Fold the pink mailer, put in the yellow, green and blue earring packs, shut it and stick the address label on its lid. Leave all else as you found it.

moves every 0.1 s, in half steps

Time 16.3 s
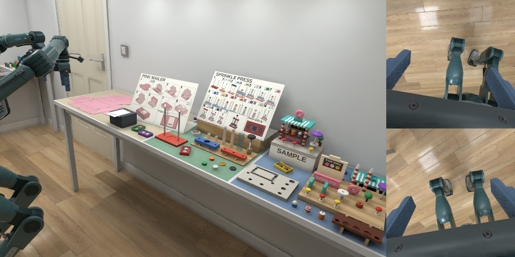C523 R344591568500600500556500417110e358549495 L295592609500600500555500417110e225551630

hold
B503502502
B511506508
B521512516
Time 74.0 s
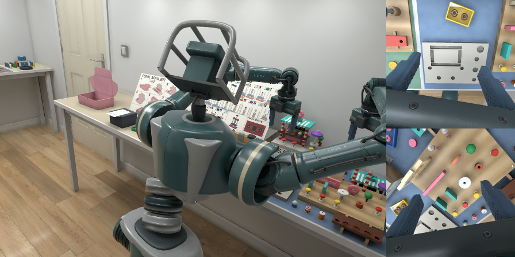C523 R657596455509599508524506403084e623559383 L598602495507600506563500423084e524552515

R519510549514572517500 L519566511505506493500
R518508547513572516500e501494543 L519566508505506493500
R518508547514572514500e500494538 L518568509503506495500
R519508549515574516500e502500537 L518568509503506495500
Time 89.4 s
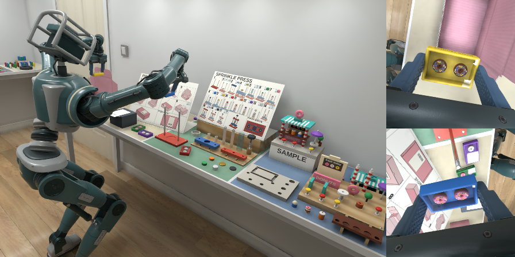C523 R472592573470593522441500419071e470562492 L348594670483598512559500581071e286558647

L448574560e459576516
L437592572
L439588568
L440588566
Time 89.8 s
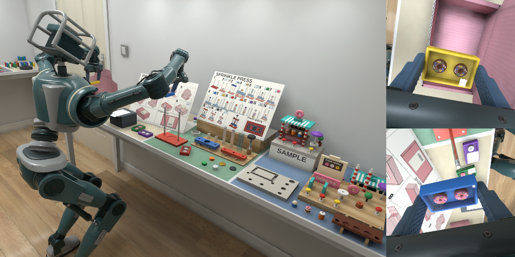C523 R472592574470593522441500419071e470562492 L334614684483598512558500581071e277574649

L442590568e468570495
L450596559
L462602546502498499500
L479600528
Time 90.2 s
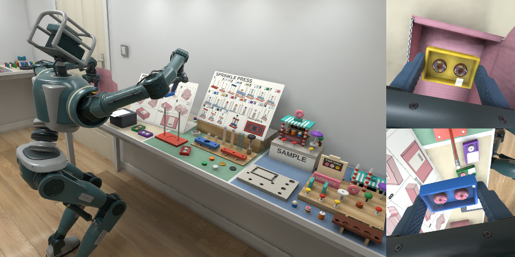C523 R472592574470593522441500419071e470562492 L324635696483598512558500582071e272587648

L492592512
L500572503
L502550499500500500512
L502526499
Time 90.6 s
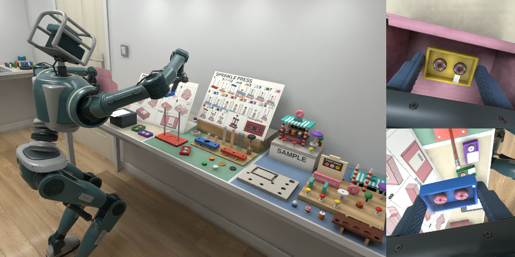C523 R472592574470593522441500419071e470562492 L323650696483598512558500582080e271589648

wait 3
L500500500
hold
hold
L500454500
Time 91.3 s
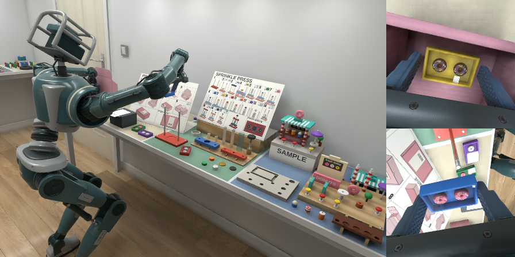C523 R472592574470593522441500419071e470562492 L323650696483598512558500582083e271590648

L502410496
L515398483
L532414466
L556446442499498498500
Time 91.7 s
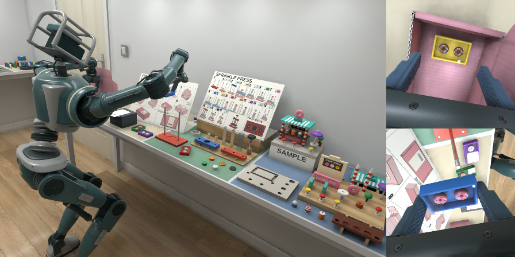C523 R472592574470593522441500419071e470562492 L327631693484598512558500582083e272586648

L575478418497498497500
L583494409496498495500
L585498408496496495500
L588498408496496495500
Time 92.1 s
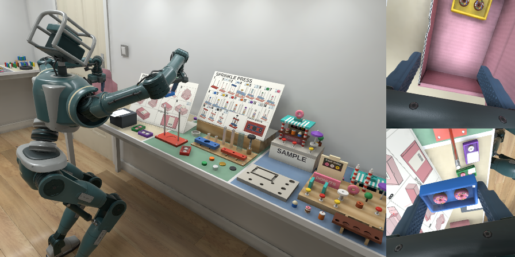C523 R472592574470593522441500419071e470562492 L344627675486599510556499583083e280580652

L588498408495498497500
L587498407495498497500
L587498407496496495500
L588498408498496494500e587454512
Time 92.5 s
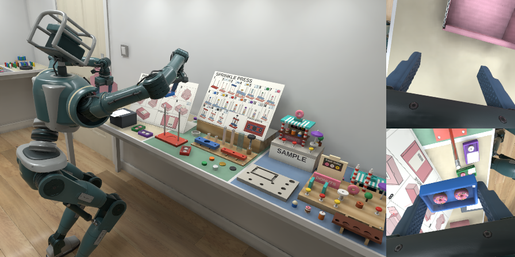C523 R472592574470593522441500419071e470562492 L364626655489599508554500584083e296572657

L588498408495498494500
L588498408495498494500
L589498407496496495500
L591498409496496495500e611466485
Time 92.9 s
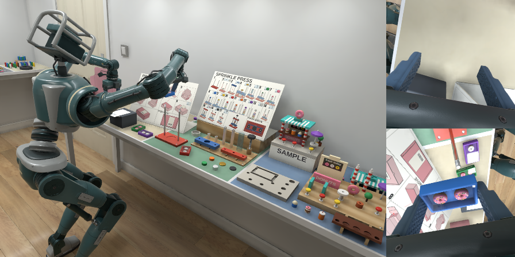C523 R472592574470593522441500419071e470562492 L383625635492599506553499585083e318563658

L591502409495498494500e609470476
L592504413497498493500
L594506413498496494500
L596508415496496495500
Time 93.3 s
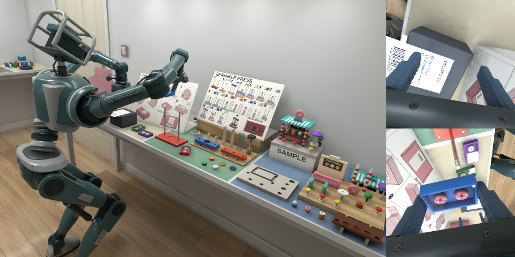C523 R472592574470593522441500419071e470562492 L402626616495600504551499586083e342559652

L596508415496498495500
L594508416496498495500e597502439
L594508413497498493500
L596510415497498493500
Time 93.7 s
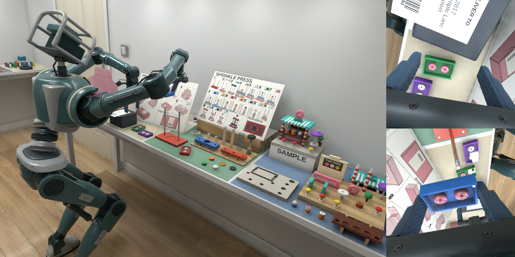C523 R472593574470593522441500419071e470562492 L420627600497600502549500587083e364559639

L589508420498498494500
L558506451
hold
L504500502
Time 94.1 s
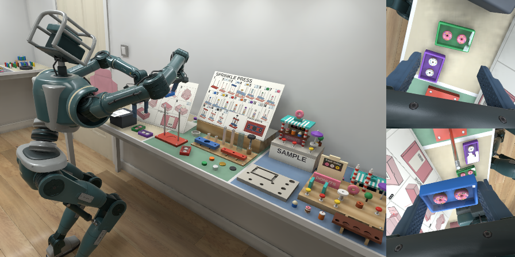C523 R472592574470593522441500419071e470562492 L435629587499600501549500587083e375562629

L501500502499500498500
L501506502
L492538509
L483570517
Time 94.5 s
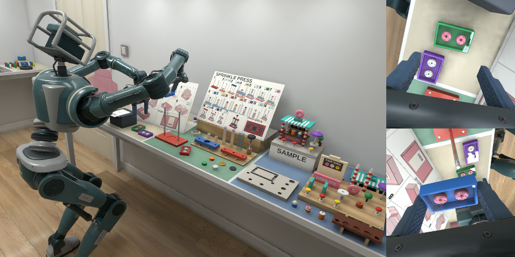C523 R472592574470593522441500419071e470562492 L435630587500600500549500587083e375564630

L481580515
L486572511
L492560506
L497548503500500500497
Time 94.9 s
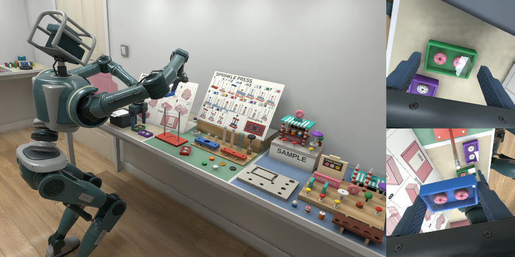C523 R472592574470593522441500419071e470562492 L431648590500600500549500587083e375570634

L500528500e506504495
L500510500500500500497e503496495
Le500498500
L500500500500500500497
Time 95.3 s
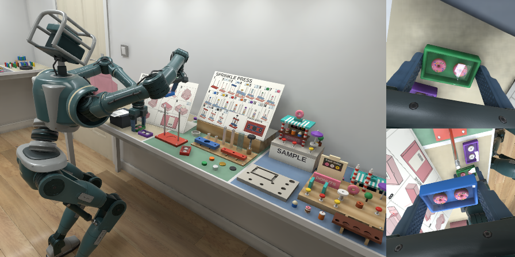C523 R472592574470593522441500419071e470562492 L431652590500600500549500587077e376571633

hold
L500500500500500500497
hold
L500500500500500500497
hold
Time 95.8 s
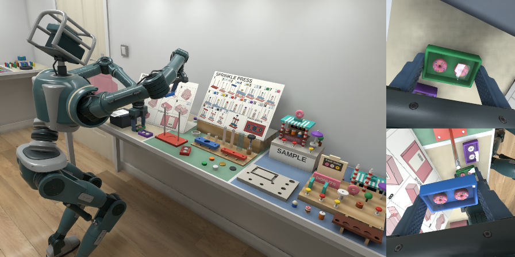C523 R472592574470593522441500419071e470562492 L431652590500600500549500587071e376571633

L500500500500500500497
hold
L500494500
L500460500500500500497
L498422501
L494396505
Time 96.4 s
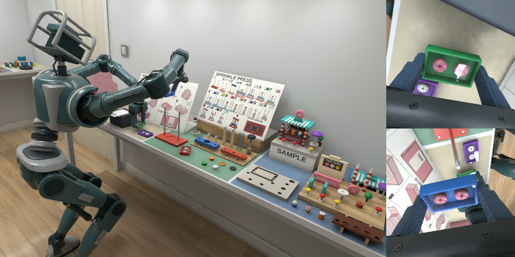C523 R472592574470593522441500419071e470562492 L431643590500600500549500587071e374567634

L484392513
L457418540500502500500
L429452565
L413480581500502500500
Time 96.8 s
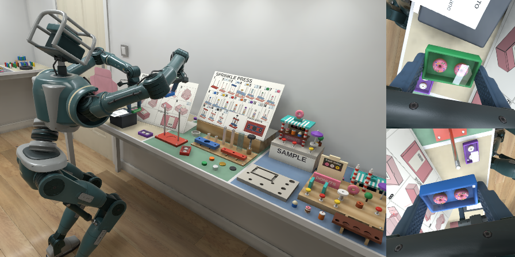C523 R472592574470593522441500419071e470562492 L422625599500600500549500587071e362559641

L412494585500504500500e397496563
L410500586e392502557
L408502587500502503500e391512550
L410502589500504503500e386520544
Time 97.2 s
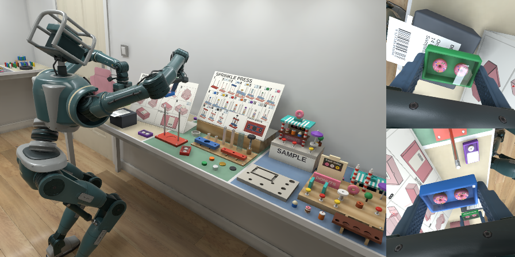C523 R472592574470593522441500419071e470562492 L402624617501600500551500586071e338559653

L412504592e383526533
L419506597500504500500e384532525
L424508600500506500500e392538516
L428510602501506502500e401540508
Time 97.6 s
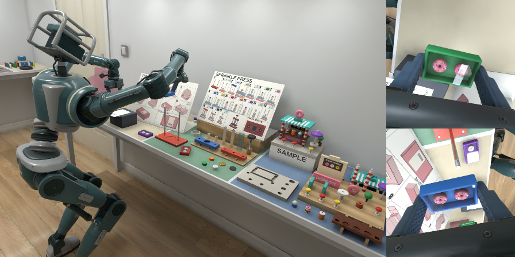C523 R472592574470593522441500419071e470562492 L384625637501600500554500584071e312566659

L428510602501504502500e408540500
L427510603501504502500e413540494
L425510602501504502500e422540489
L420508595501504502500e425538484
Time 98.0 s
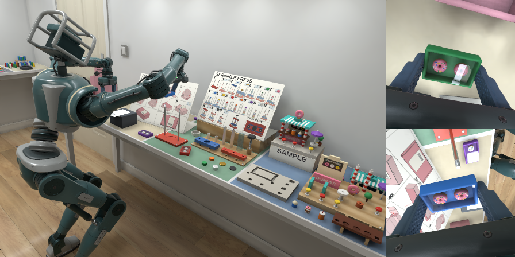C523 R472592574470593522441500419071e470562492 L368627659500600500557500582071e293575657

L415508592e430540480
L411506587e434538476
L407506583500500500500e440534474
L405506582
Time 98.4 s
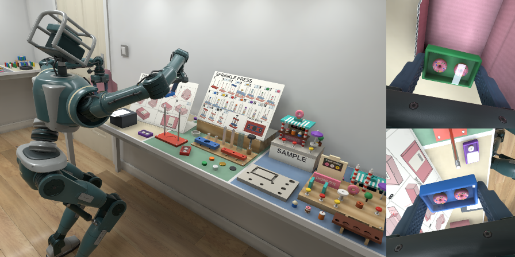C523 R472592574470593522441500419071e470562492 L348629677501600500558500582071e278583652

L411506577
L447504548
hold
hold
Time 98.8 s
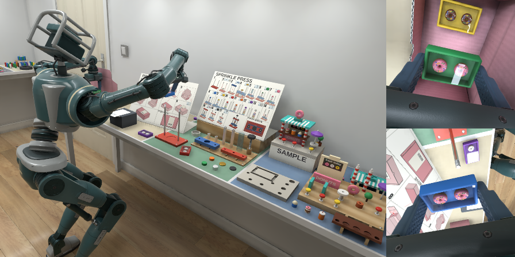C523 R472592574470593522441500419071e470562492 L335630688500600499558500582071e273587649

hold
L500500500
hold
L500520500
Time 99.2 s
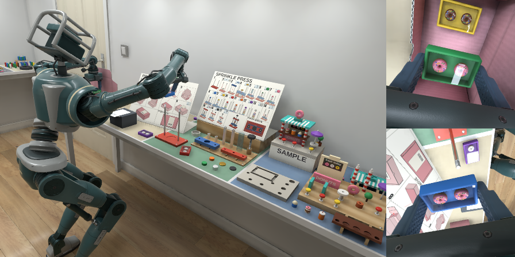C523 R472592574470593522441500419071e470562492 L335630688500600500558500582071e273587649

L503560500
L502580499500498500500
L502576499
L500560500
